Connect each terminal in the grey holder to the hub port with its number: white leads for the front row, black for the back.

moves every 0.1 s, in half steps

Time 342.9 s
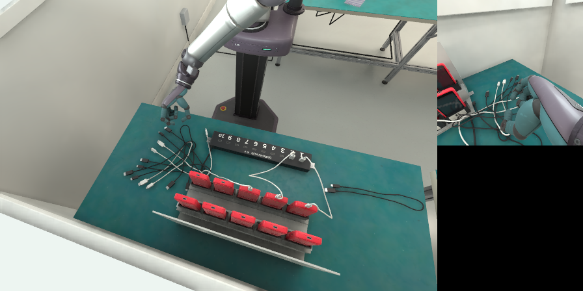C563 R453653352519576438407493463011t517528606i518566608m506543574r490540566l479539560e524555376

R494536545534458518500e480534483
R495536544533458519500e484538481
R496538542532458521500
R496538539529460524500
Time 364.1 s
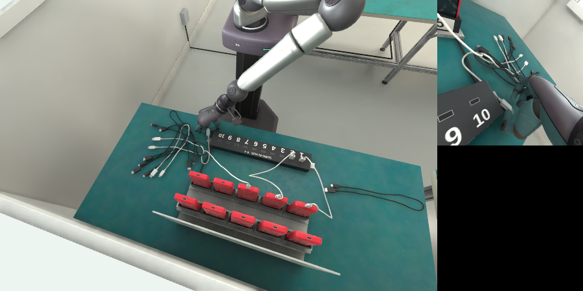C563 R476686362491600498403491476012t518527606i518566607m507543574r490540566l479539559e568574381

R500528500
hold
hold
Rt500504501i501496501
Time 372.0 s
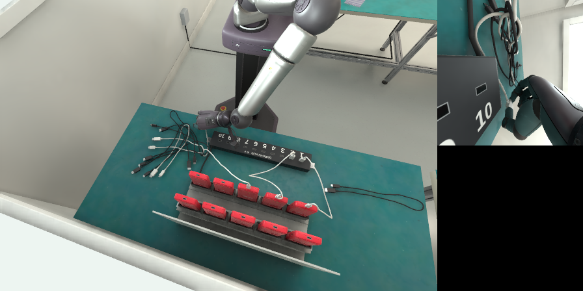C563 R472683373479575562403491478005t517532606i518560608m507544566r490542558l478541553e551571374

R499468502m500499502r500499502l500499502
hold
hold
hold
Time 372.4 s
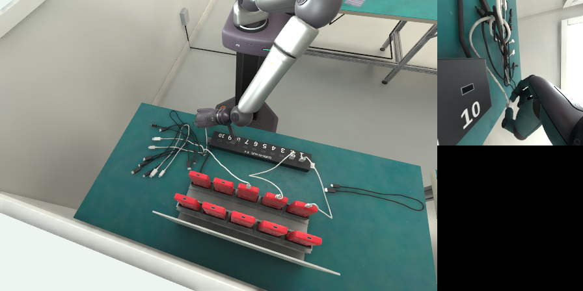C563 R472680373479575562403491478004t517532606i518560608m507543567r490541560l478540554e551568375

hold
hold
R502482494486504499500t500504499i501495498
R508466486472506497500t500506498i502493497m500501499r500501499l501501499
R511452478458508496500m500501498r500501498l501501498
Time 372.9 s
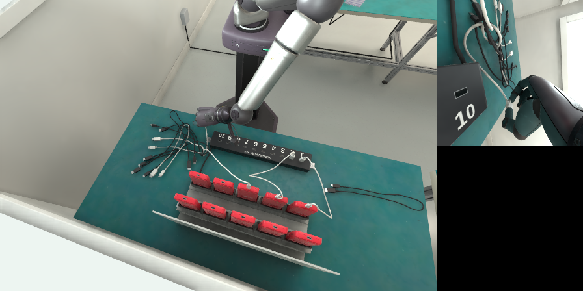C563 R473678372481580557402490481004t517532606i519559608m507544567r490542559l479540554e552565376

R515446476454508496500t500507497i501492497m500500497
R516446472451510496500m500500497r500501498l500501498
R518448469450510498500m500501498
R520454465450510498500
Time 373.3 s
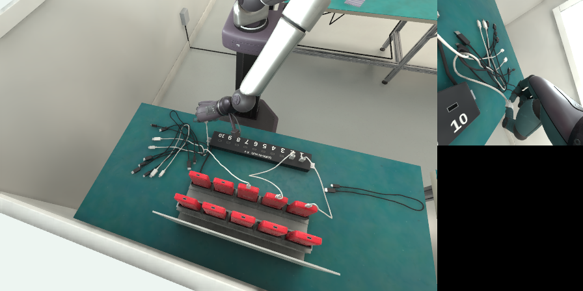C563 R475670366484592536401488488004t517532607i518559609m507545563r490543557l478542551e555555382

R522458464451508499500
R524464461451508496500
R525470459451508496500
R528474456450508493500
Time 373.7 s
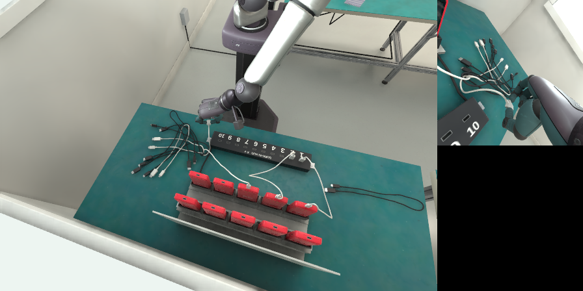C563 R479665359487598512401487496004t517532607i518559609m507545563r490543557l478542551e560550388

R529480454450508493500
R531482451451510496500
R531484451451510496500
R535486449450510498500
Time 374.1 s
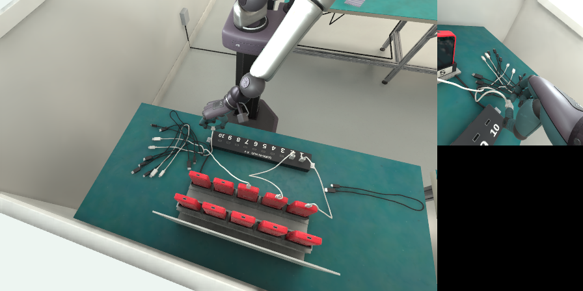C563 R484663350489598487401489504004t517532607i518559609m507545563r490543557l478542551e566550392

R534488450450510498500
R538490451448510499500
R539490454450510500500
R546490454453510500500
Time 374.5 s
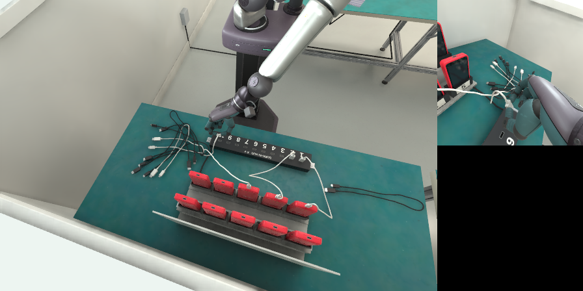C563 R490661342488592462401491511004t517532607i518559609m507545563r490543557l478542551e576556396

R552490454454508501500
R562492453458508499500
R569494454464506498500
R579496456470506497500
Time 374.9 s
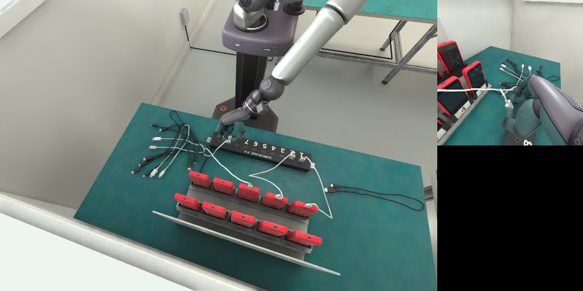C563 R499660334486582444402495517004t517532607i518559609m507545563r490543557l478542551e588566402

R585498458471504499500e558550553
R588500461471504499500e556554556
R590500462471504499500t500507496i502492495r499501499e555560558
R592500463471506499500e554568562
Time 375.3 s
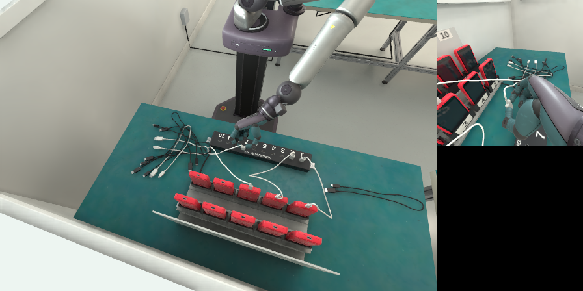C563 R512659327485573433402498520004t517533607i518559609m507545563r490543556l478542551e596574410

R588500465474506498500e551578562
R566500474481504499500t499508496i501491495e536562546
Rt499509495i501490494e520540527
Rt500511494i502488493
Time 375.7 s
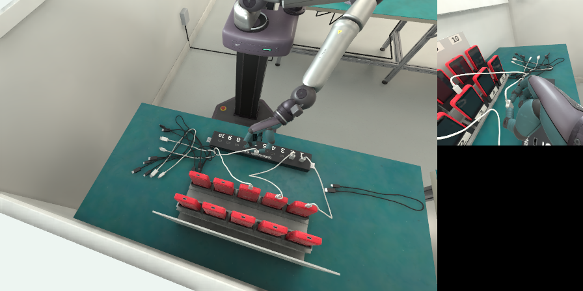C563 R522659322483566427403500523004t515533606i518559609m507545563r489543556l478542551e603583417

Rt501512493i503486492
Rt501508496i502490495m500500499r500500499l500500499
Rt501506496i502491495
hold
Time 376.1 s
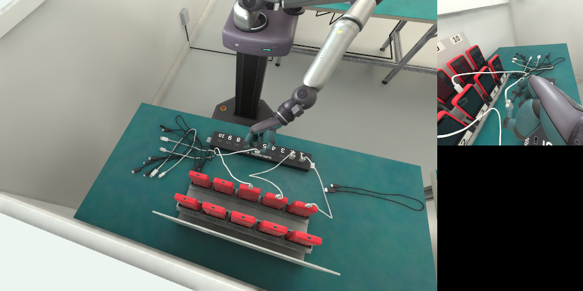C563 R522659322484566427403501522004t516533606i518559609m507545562r490543555l478542550e603584418

hold
Rt500506497
R504498501
R525500493498502499500
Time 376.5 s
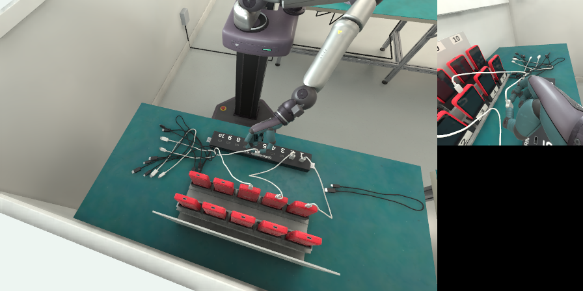C563 R522659322484566427403501522004t516533606i519559609m507545562r490543555l478542550e603584418

R548500486497502498500
R563502479497504498500
R571502475497504498500
R572502476497504498500
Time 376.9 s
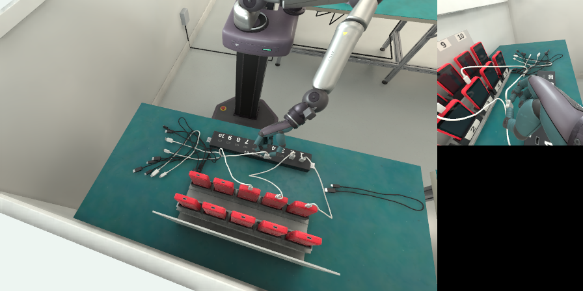C563 R531660319483565426403502524004t516533606i519559609m507545562r490543555l478542550e604586420

R572502476497504498500e512530521
R571502481495504496500t500508496i501490494l500500501
R568504485t501510495i502488493
R564506497497502498500t501512494i503487492
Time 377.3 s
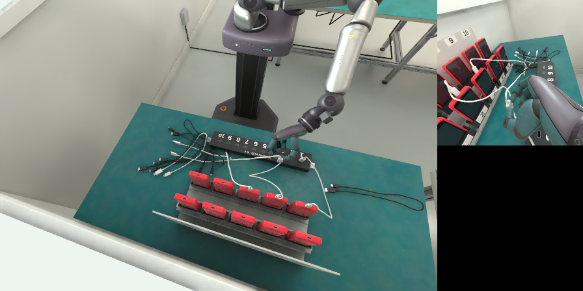C563 R542660315482564425404504526004t516533607i518559609m507545562r490543555l477542551e606590423

R555510513t501513493i503485491l501500500
R545514533t501515492i502484490
R534520548t502515492
R523526557
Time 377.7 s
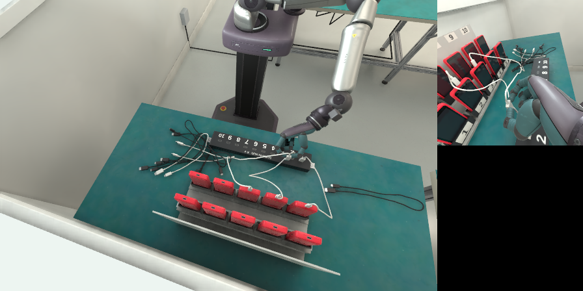C563 R549663320483564425404505526003t515533606i520559609m507545562r490543555l478542551e608592428

R512532561t502512494i501487492
R499540559t502507496i500491495
R489544552t501506497i498493496
R488534536
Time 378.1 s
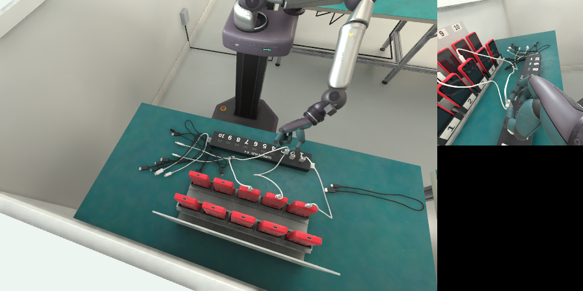C563 R550669328483563425404505526004t516533607i519559609m507545562r490543555l478542551e609595435

Rt503508496i500491495
hold
hold
hold
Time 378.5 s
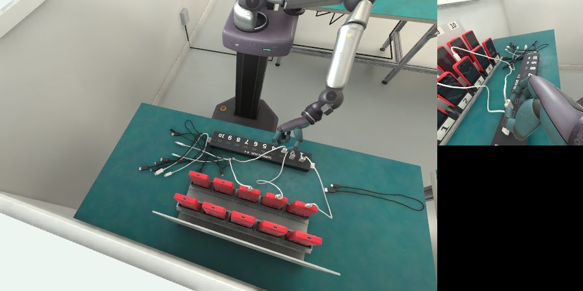C563 R549670329483563425404505526004t518533607i518559609m507545562r490543555l478542551e610597436

hold
hold
R497508500497496508500
R497518500493492517500
R497526500491490518500i502490495e500592534
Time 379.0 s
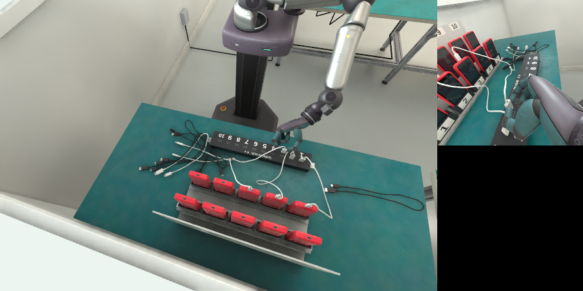C563 R549671329482562424403502525004t518533607i518559609m507545562r490543555l478542551e610599437

R498526499494492515500t500511494i502489494e497584530
R498520499t501512493i503487493
Rt501514492i503486492
Rt501515492i502485491
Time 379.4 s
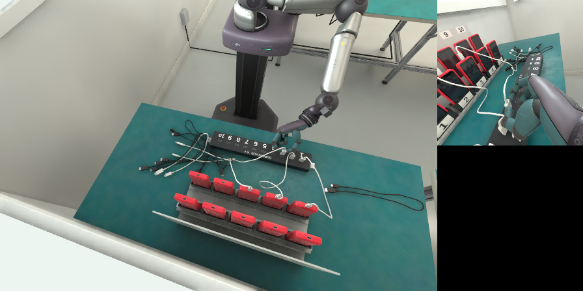C563 R549674329480559422402497522004t518533606i522559609m507545562r490543555l478542551e610609441

Rt501514493
Rt500509496i500490495
Rt500508496i501491496
hold
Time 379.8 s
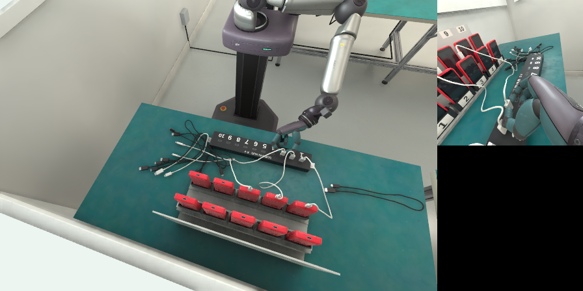C563 R549675329480559422402496522004t518533607i518559609m507545562r490543555l478542551e610610441

Ri502491495
hold
R500498500
hold
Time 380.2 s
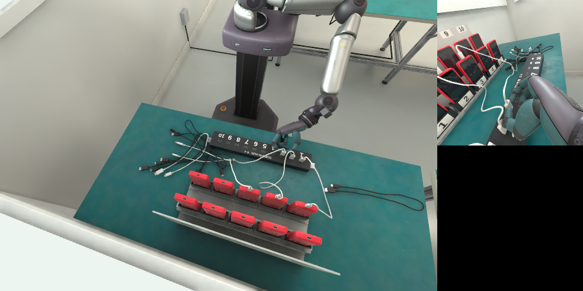C563 R549675329480559422402496522004t518532607i519559609m507545562r490543555l478542551e610610441

hold
hold
R498500503498498499500
R498500503498496496500
R498502503
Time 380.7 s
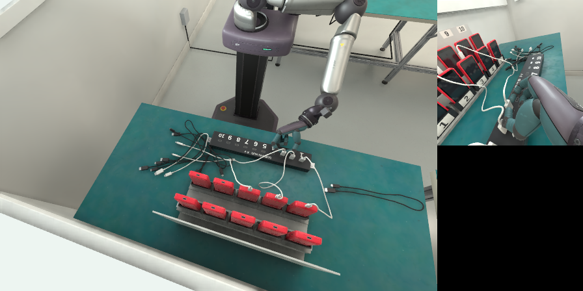C563 R549675329481559421402497521004t518532607i519559609m507545562r490543555l478542551e610610441

R498504503
R499504502500498497500
R499504502
hold
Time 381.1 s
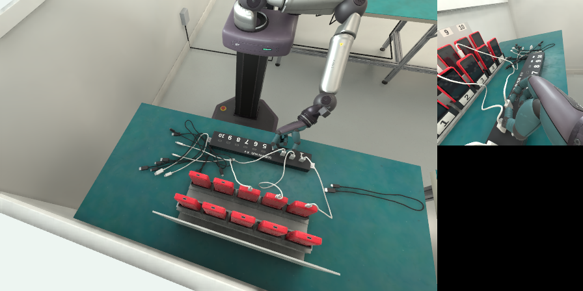C563 R549675329483559421402498520004t518532607i519559609m507545562r490543555l478542551e610610441

R498502503
hold
hold
hold
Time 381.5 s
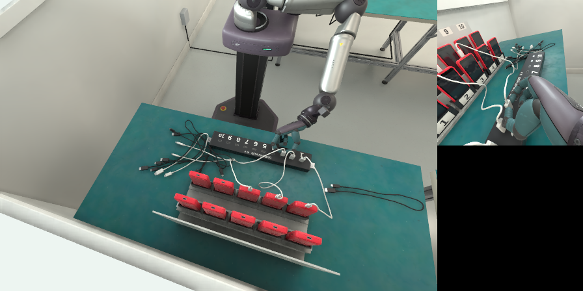C563 R549676329484559421402499519004t518532607i519559609m507545562r490543555l478542551e610610441

hold
hold
R500500500t501510495i502490494
R503500500500498500500t501512494i502489493
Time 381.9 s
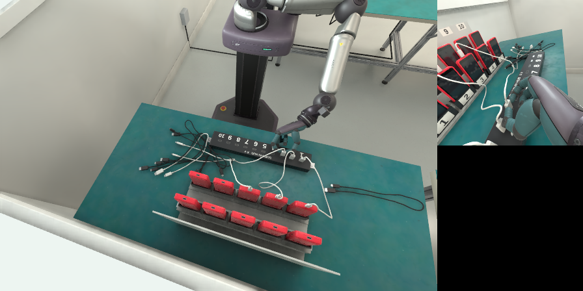C563 R549676329484559421402499519004t518532607i519559609m507545562r490543555l478542551e610610441

R501498498500492500500t501511495i501490494
R498498496500484500500t501508496i501492496
R497500498500482500500t501510495i501490495
R494500498500484500500t501512494i502489494
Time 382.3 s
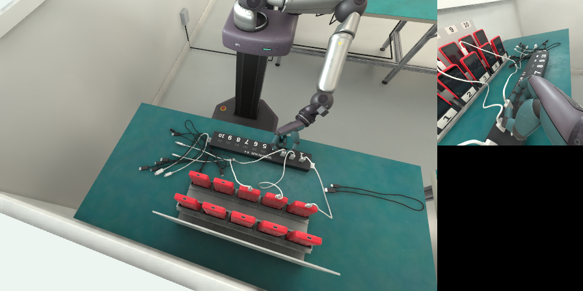C563 R549676329489559420401499513004t518532607i518559609m507545562r490543555l478542551e610610442

R494500501500492500500t501513493i502487493
R493500502500502500500t501515492i503486492
R495500504500512500500t501517491i503485491
R496500505500520500500t502517490i504484490
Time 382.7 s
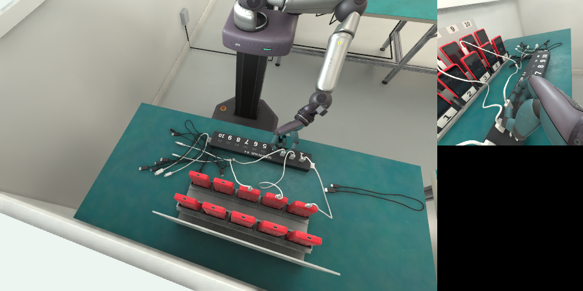C563 R549676329488559420401499513004t518532607i519559609m507545562r490543555l478542551e610609442

R501498506500524500500
R502498507500526500500t502516491i503486491
R505500506500524500500t501514492i503487492
R506500505500518500500t500509495i502491495
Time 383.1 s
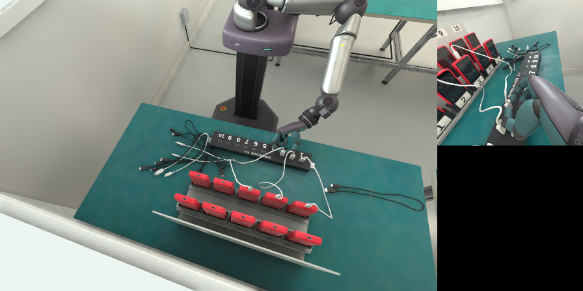C563 R549676330478559422403498526004t519532607i519559609m507545562r490543555l478542551e610610440

R506500502500508500500i502492496
R506498499500498500500
R502498497500488500500
R500498497500482500500
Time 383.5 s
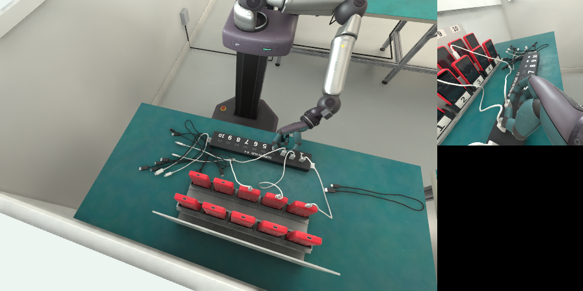C563 R549676329478559422403498525004t518532607i519559609m507545562r490543555l478542551e609610440

R497500498498484499500
R494500501i501491495
R494502501t501508496
R496504502500498500500t501509495
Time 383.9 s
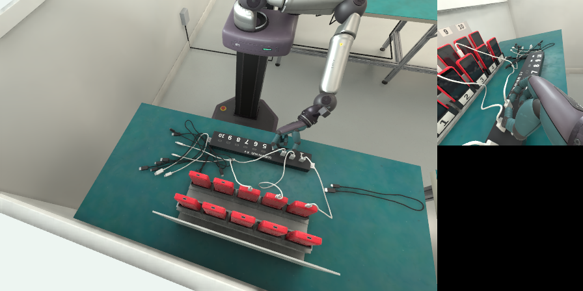C563 R549676329483559421402499520004t518532607i519559609m507545562r490543555l478542551e610610442

Rt501508496
R497502500t501510495i501490495
Rt501512494i502489494
Rt501513493i502487493
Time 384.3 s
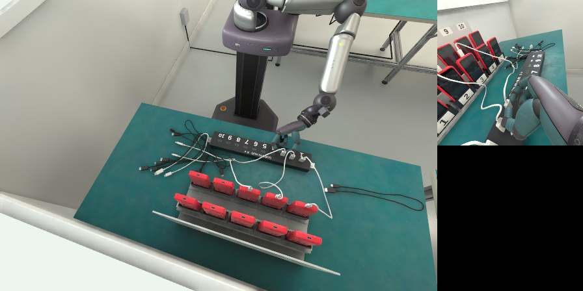C563 R549676329484559421402499519004t519533607i520559609m507545562r490543555l478542551e610610442

Rt501515492i502486491
Rt501516491i501484490
Rt501517491i502484490
hold
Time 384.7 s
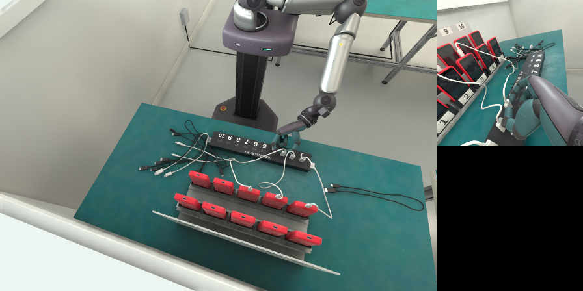C563 R549676329484559421402499519004t518533607i520559609m507545562r490543555l478542551e610610442

R497500500500498500500t502517491
R497502500502494504500
R499502502502488507500
R499504502500486507500
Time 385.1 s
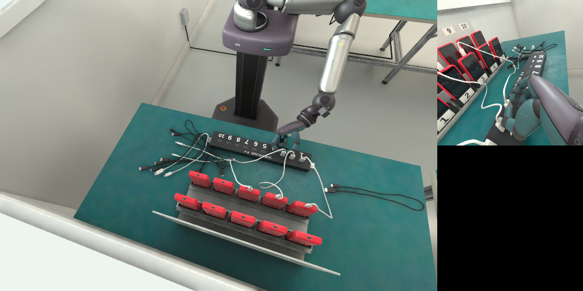C563 R549676329485559421401497516004t519533607i519559609m507545562r490543555l478542551e610611442

R498504503495486504500
R498504503493492500500
R498506503494500495500
R497506500496510492500
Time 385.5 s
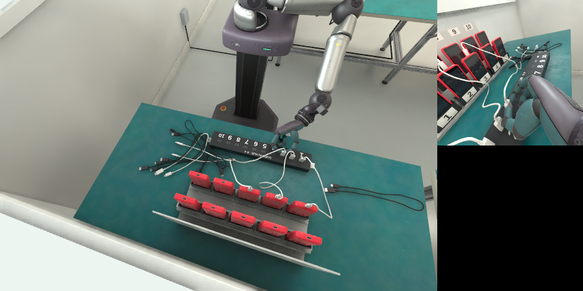C563 R549676329488557418401497513004t519533607i519559609m507545562r490543555l478542551e609613445

R498504499499516492500
R498504499502520491500
R498504499504522491500
R500502497506520495500
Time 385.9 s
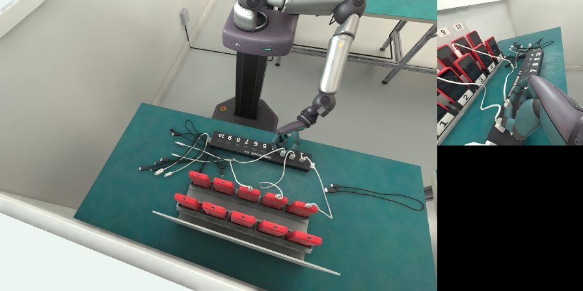C563 R549676329483558420403501522004t519533607i519559609m507545562r490543555l478542551e610611442

R500502497510516497500
R500502497509508502500
R500502497508498503500
R498502499501490506500
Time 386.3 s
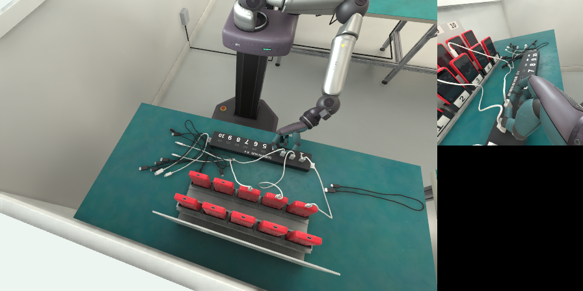C563 R549676329479561423403500526004t519533607i519559609m507545562r490543555l478542551e609609439

R497504500496484505500
R499504502495486504500
hold
hold
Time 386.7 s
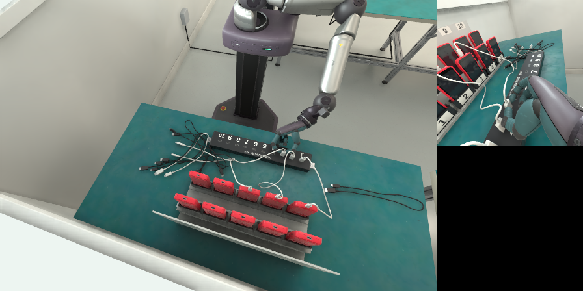C563 R549676329483559421402498520004t519533607i519559609m507545562r490543555l478542551e610611441

hold
hold
R500504497502496507500
R501506498504492511500
R501506498502490511500
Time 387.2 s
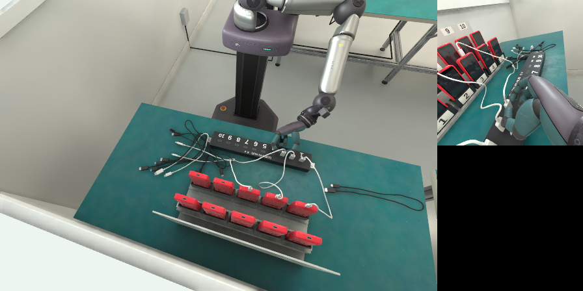C563 R549676329483559421402496518004t519532607i519559608m507545562r490543555l478542551e609612442

R500506500496490505500
R499508502493496500500
R497508500492502494500
R497506500494510491500
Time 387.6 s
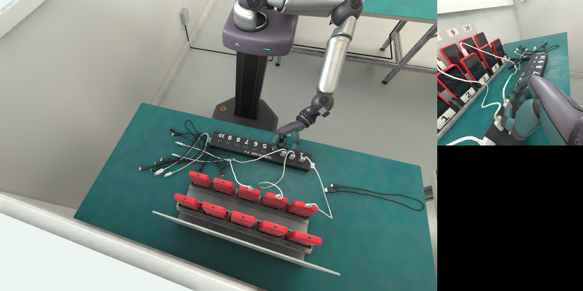C563 R549677329485557419401495515004t520532607i519558608m507545562r490543555l478542551e609614444

R498506499498516489500
R498506499503520490500
R500504497506522489500
R498504496509518494500
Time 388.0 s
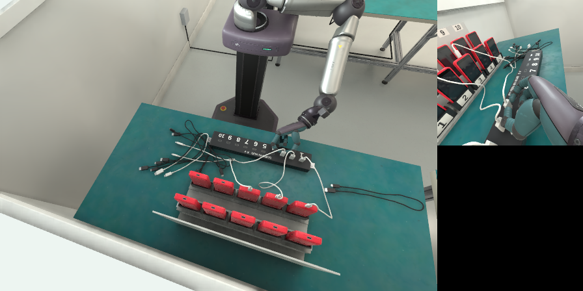C563 R549677329481558421403500524004t520532607i519559608m507545562r490543555l478542551e609612441

R499502494510514497500
R501504496512506501500
R500504497509500504500
R498504499502490507500
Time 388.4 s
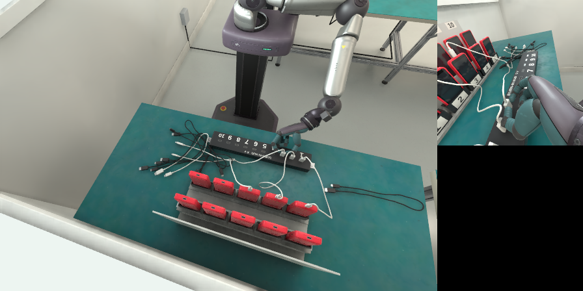C563 R549677329477562425404499529004t519533607i519559609m507545562r490543555l478542551e609609437

R500504500495486506500
R499504502494486505500
hold
R498504499497496500500
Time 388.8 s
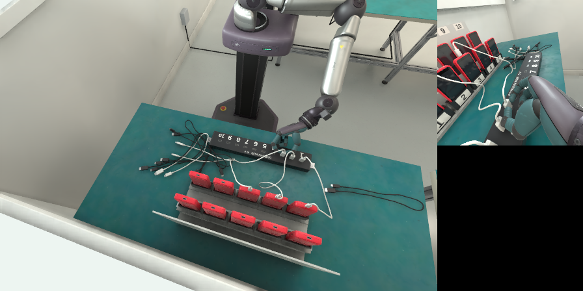C563 R549677329480560422403496523004t520533607i519559608m507545562r490543555l478542551e609611440

hold
hold
R498504499500494503500
R498506499500488507500
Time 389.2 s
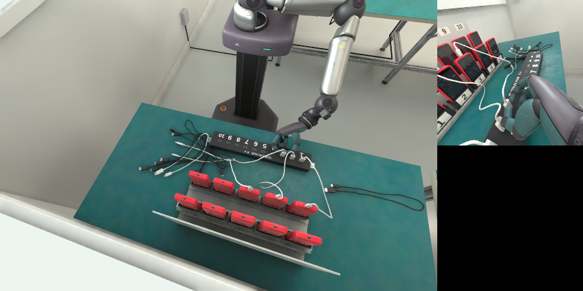C563 R549677329481559422402497522004t520533607i519559608m507545562r490543555l478542551e609612441

R500506500498486506500
R499506502495488504500
R499506502493494500500
R497506500494500495500
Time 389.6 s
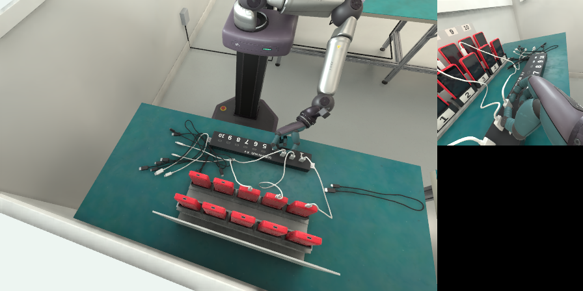C563 R549677329484558420401494516004t520532607i519559608m507545562r490543555l478542551e609614444

R497506500495506494500
R498506499499512492500
R498506499502516491500
R500506497504518491500
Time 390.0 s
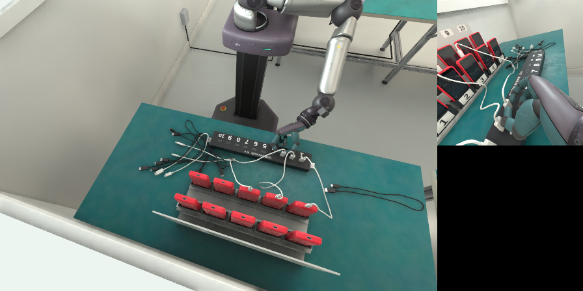C563 R549677329482557420402498520004t520532607i519559608m507545562r490543555l478542551e609614443

R500504497508516493500
R500504497510512497500
R500504497509506502500
R500506497506498505500
